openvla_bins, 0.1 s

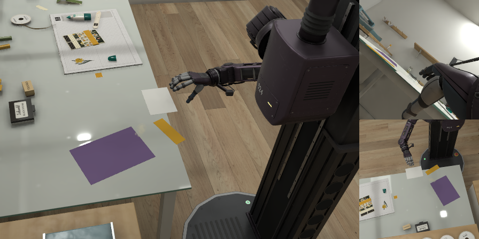R 7 -87 1424, -75 65 15, -50 -40 -76, 81, tips 13 -10 103, 18 89 104, 3 89 105, -11 90 103, -24 87 86. Camera 1664, 9 -73 -68

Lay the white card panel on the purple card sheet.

128 129 128 126 125 134 191 128 130 128 128 127 128 128 127 128 128 127 128 128 128 128
